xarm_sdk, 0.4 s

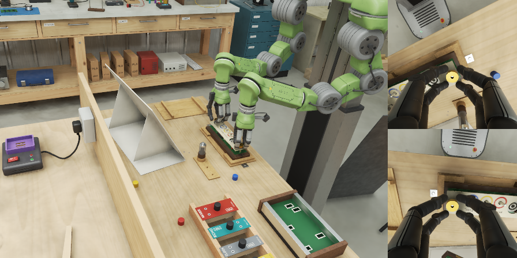R 436 -83 72, 0 1 -100, -12 99 1, 14, tips 19 -15 147, 18 15 147, -18 15 146, -18 -15 147. L 435 111 72, 0 0 -100, 42 91 0, 15, tips 19 15 147, 18 -15 147, -18 -15 147, -18 15 147. Base. Camera 1110 1011 837, -38 -75 -54, -91 41 8
right.set_servo_cartesian([436.2, -82.7, 72.0, 179.6, -0.1, -173.0])
right.set_gripper_position(95)
right.move_thumb(18.9, -15.2, 146.7)
right.move_index(18.4, 14.9, 146.6)
right.move_middle(-18.4, 14.7, 146.5)
right.move_ring(-18.4, -15.1, 146.8)
left.set_servo_cartesian([434.6, 111.3, 71.6, 179.9, -0.2, 155.1])
left.set_gripper_position(100)
left.move_thumb(18.8, 15.4, 146.6)
left.move_index(18.4, -15.4, 146.6)
left.move_middle(-18.4, -14.7, 146.7)
left.move_ring(-18.4, 14.9, 146.9)
base.move(0.0, 0.0, 0.0)

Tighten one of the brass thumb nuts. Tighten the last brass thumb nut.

right.set_servo_cartesian([436.7, -82.8, 71.8, 179.7, -0.1, -117.2])
right.set_gripper_position(94)
right.move_thumb(18.9, -15.3, 146.8)
right.move_index(18.4, 15.3, 146.7)
right.move_middle(-18.4, 15.0, 146.6)
right.move_ring(-18.4, -14.5, 146.6)
left.set_servo_cartesian([435.2, 110.7, 72.2, 180.0, 0.0, 211.2])
left.move_thumb(18.4, 15.5, 147.2)
left.move_index(18.4, -15.9, 146.4)
left.move_middle(-18.4, -14.1, 146.3)
left.move_ring(-18.4, 14.8, 147.0)
base.move(0.1, 0.1, 0.0)
